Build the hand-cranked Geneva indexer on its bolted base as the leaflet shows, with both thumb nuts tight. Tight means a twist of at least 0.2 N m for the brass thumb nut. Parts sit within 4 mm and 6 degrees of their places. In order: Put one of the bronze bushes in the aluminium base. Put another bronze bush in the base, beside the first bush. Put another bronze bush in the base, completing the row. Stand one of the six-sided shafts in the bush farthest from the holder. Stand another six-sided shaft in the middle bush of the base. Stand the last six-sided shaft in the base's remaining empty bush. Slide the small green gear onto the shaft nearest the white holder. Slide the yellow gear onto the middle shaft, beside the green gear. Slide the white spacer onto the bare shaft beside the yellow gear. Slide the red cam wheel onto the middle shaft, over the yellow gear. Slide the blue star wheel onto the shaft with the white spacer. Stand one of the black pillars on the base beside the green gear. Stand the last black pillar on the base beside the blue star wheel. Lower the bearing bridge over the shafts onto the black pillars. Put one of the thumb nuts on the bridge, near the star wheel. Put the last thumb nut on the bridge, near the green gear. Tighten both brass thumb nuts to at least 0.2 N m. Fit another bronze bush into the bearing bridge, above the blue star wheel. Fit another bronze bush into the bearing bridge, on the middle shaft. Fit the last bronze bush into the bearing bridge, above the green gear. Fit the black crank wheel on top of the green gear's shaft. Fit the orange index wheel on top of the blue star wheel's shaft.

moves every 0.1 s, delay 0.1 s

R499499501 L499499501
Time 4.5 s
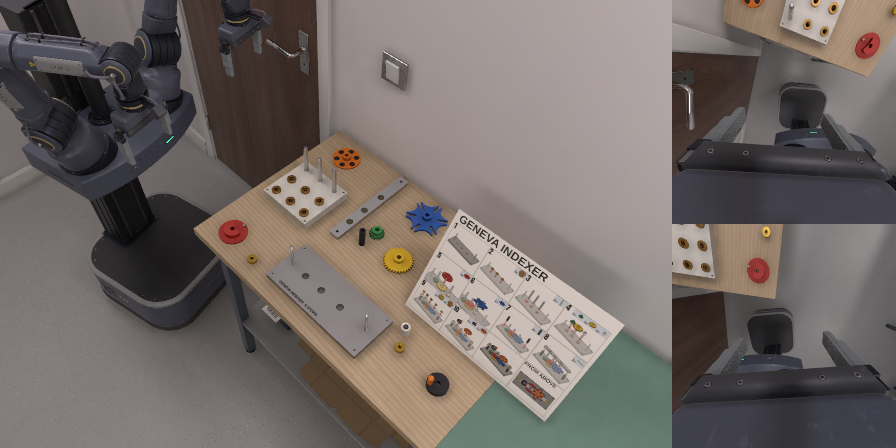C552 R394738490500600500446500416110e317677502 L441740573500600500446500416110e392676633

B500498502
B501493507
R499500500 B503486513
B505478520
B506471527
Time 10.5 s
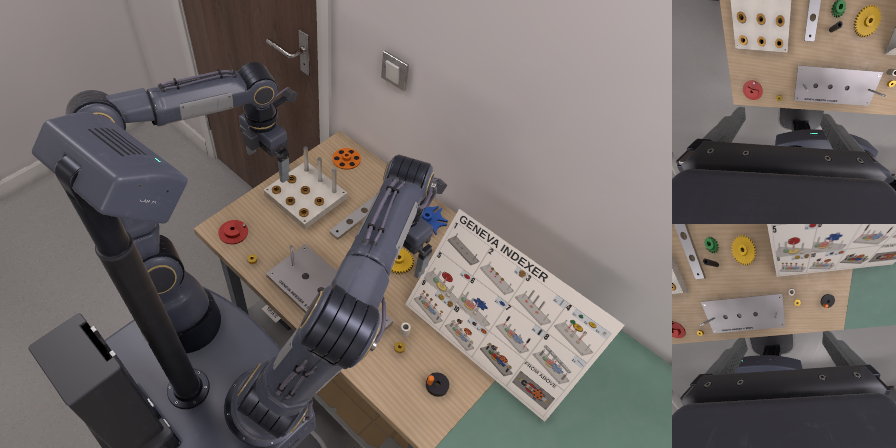C552 R535740413500600500569500428110e504677341 L464744479500600500568500426110e393676444

R526520502 L511544517500507500460
R520516501 L510545516500507500460
R513511500 L510546516501507499463
L510546517501507499500
R501501499 L511547518501506500500
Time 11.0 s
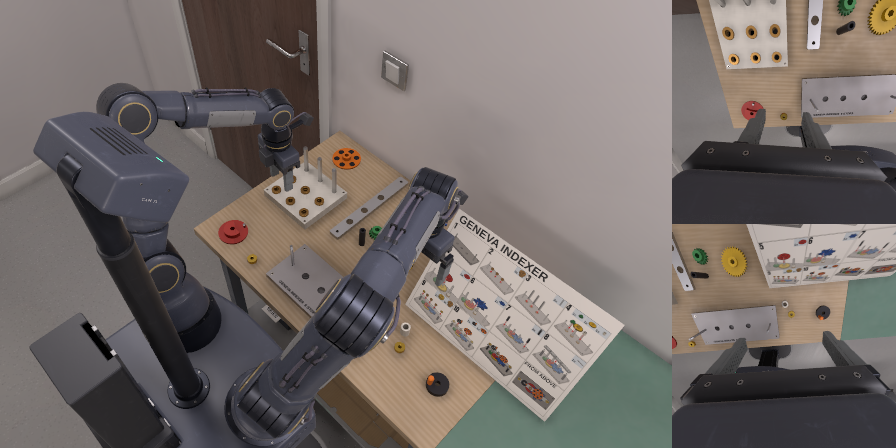C552 R546749414500600500569500428110e508679346 L470768488500600500558500419045e405679452

L512546518500506500500
L512545517500507499500
L511547517501507499500
R499499499 L510545517501506499500
L511543516501506499500
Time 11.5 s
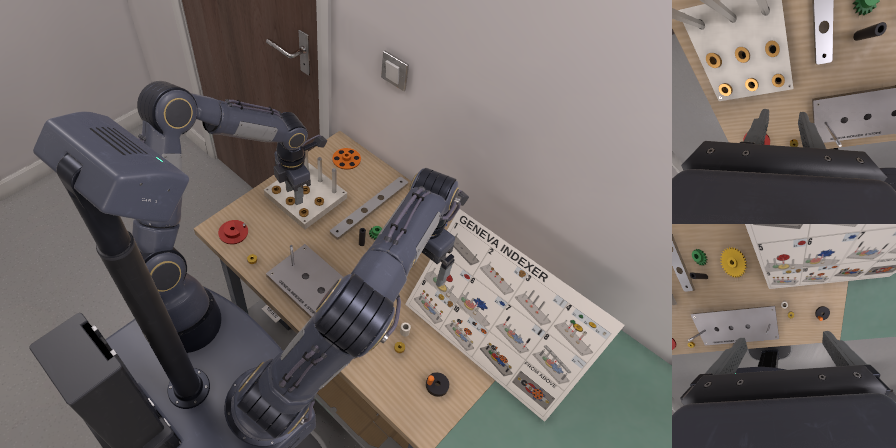C552 R546749414500600500569500428110e508679346 L476792497500600500548500412042e420687465

L510541515500506500500
L508530511500505500500
L504521508
L502510504501502499500
hold
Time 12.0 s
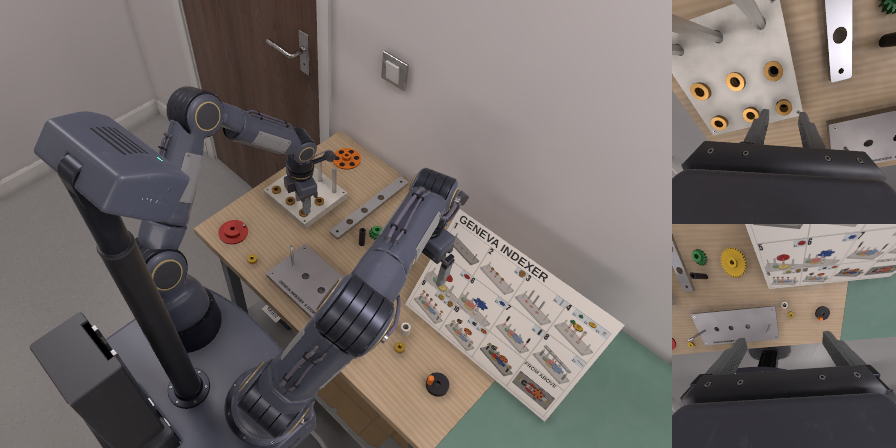C552 R546749414500600500569500428110e508679346 L480809504500600500541500409042e430697474

hold
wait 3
R499499499 L499498499
hold
hold
R499499499
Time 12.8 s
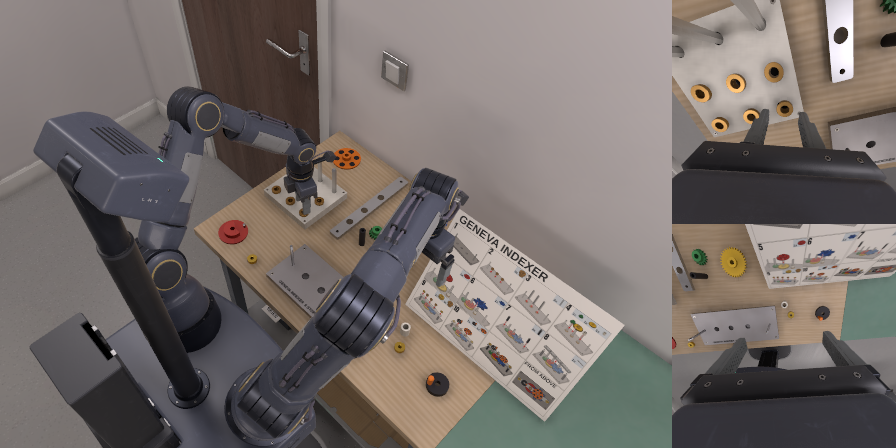C552 R546749414500600500569500428110e508679346 L480809504500600500540500408042e430698474

L500499499
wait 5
L499509499
L499517499500499500500
L499518499
L500513499500500500460
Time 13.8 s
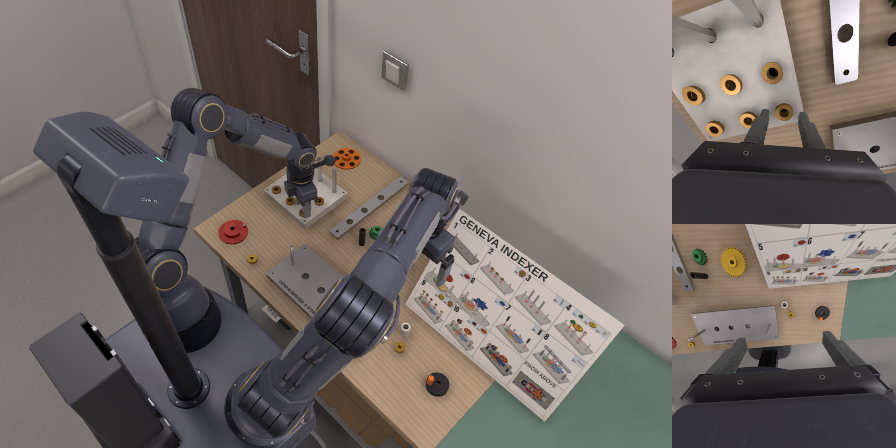C552 R546749414500600500569500428110e508679346 L481814504500600500541500409042e432699475

L499507499500500500460
L499503499500500500460
hold
hold
L500500500500500500472
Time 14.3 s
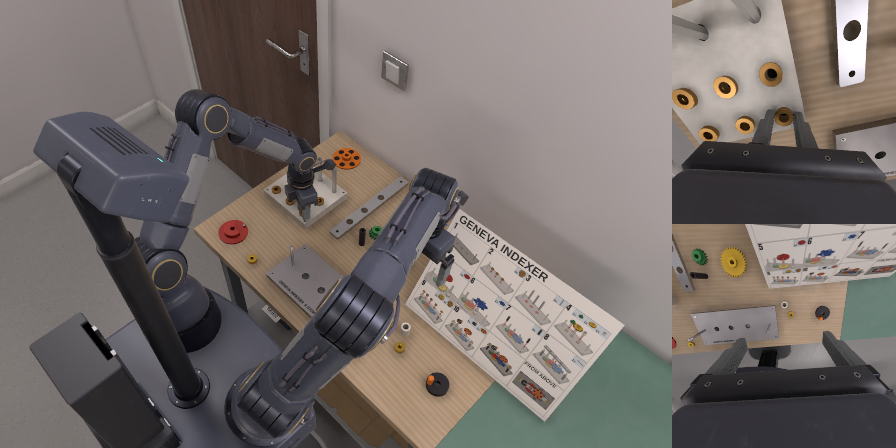C552 R546749414500600500569500428110e508679346 L481817504500600500541500409027e433701477

hold
hold
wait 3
L499488499
L500478496
L506476480
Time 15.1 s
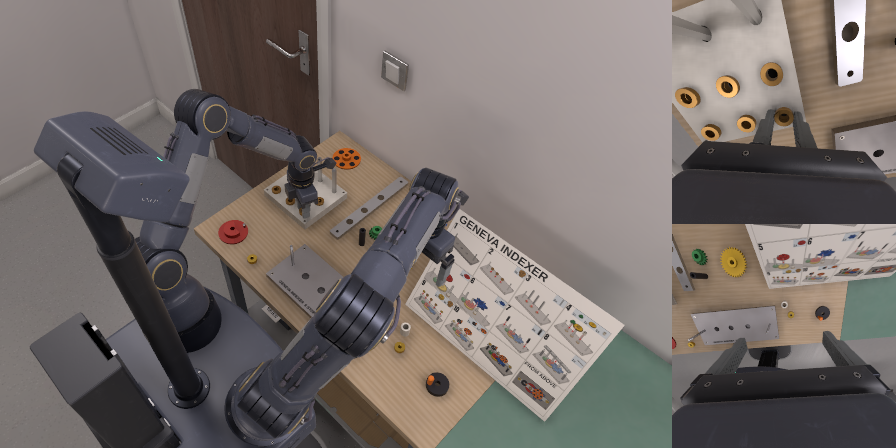C552 R546749414500600500569500428110e508679346 L481814504500600500541500409027e433701476

L513484462
L517489450
L518492447
L518493446
L518493445
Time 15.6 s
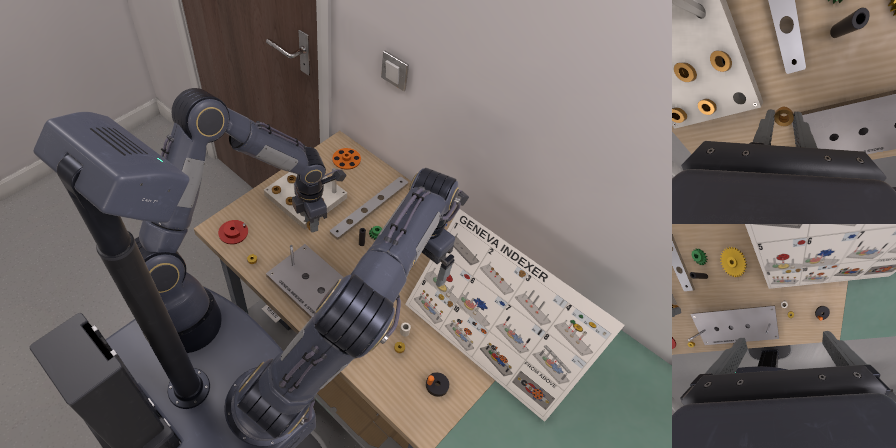C552 R546749414500600500569500428110e508679346 L488807482500600500541500409027e434693467

L518493446
L518493446
L518493446
L518493445
L518493446
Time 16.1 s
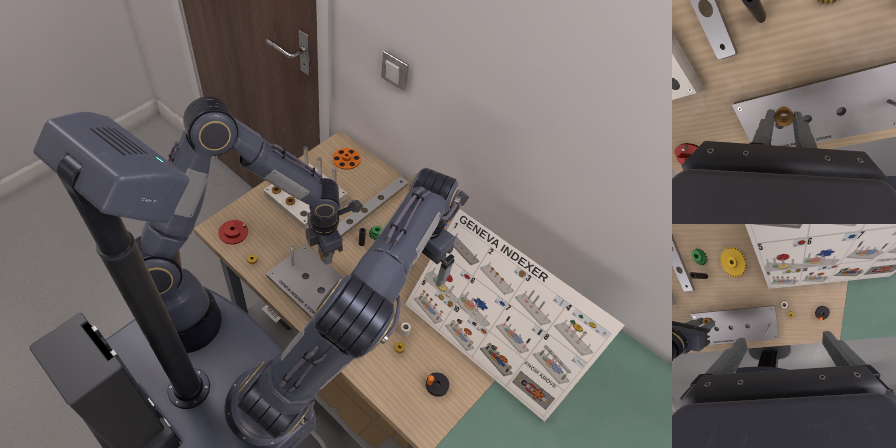C552 R546749414500600500569500428110e508679346 L497804454500600500541500409027e442689454

L517493448
L516495452
L513498458
L508505475
L502510491
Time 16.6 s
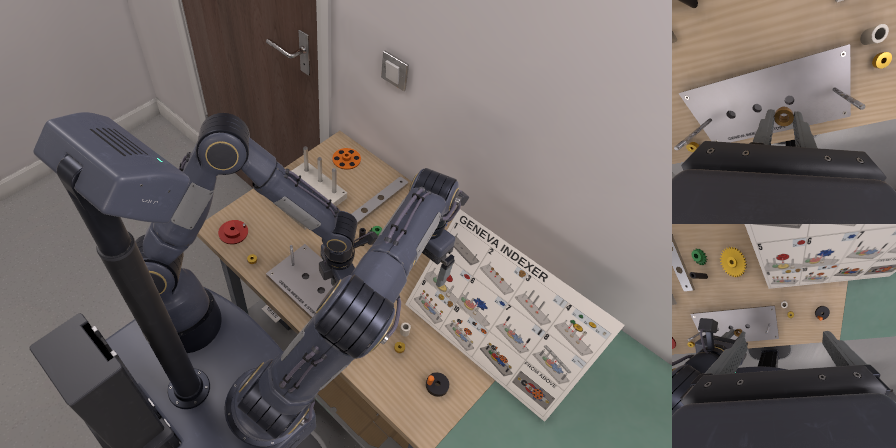C552 R546749413500600500569500428110e508679346 L505802430500600500541500409027e450688441

L499509500
hold
hold
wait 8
L499505500
L499511499
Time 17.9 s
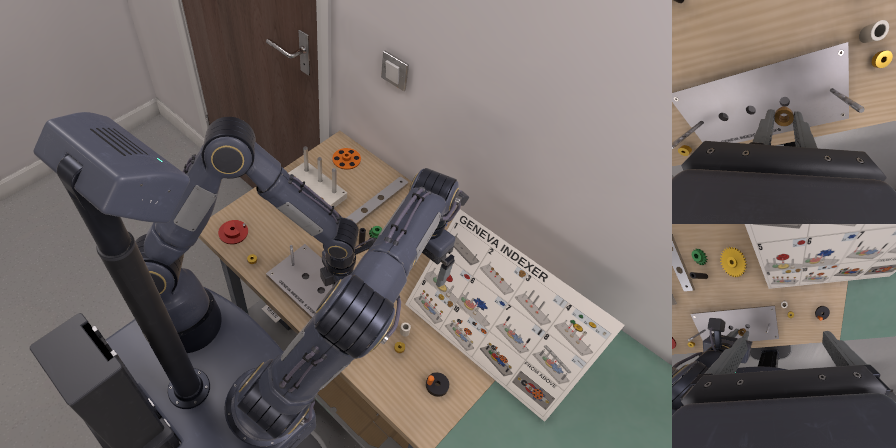C552 R546749414500600500569500428110e508679346 L506805429500600500541500409027e452689440

L499513499
L499511499
L499510500
L498510500
L499510500
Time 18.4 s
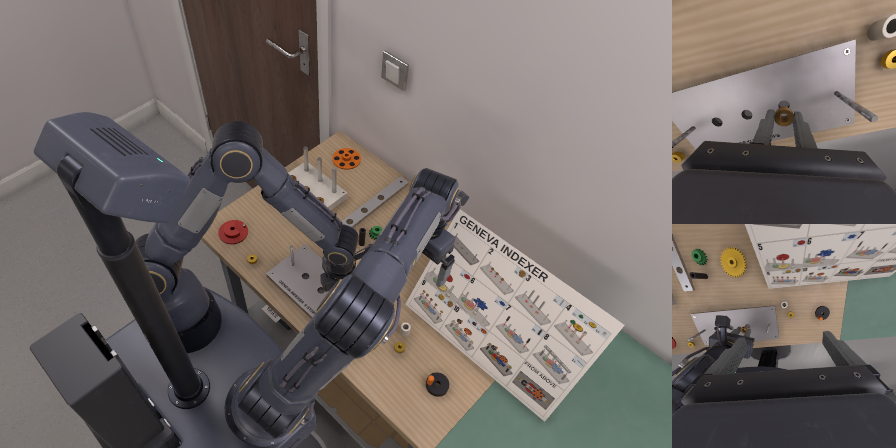C552 R546749414500600500569500428110e508679346 L506811429500600500541500409027e456692440

L499511500
L499509500
L499507500
L499505500
L499505500
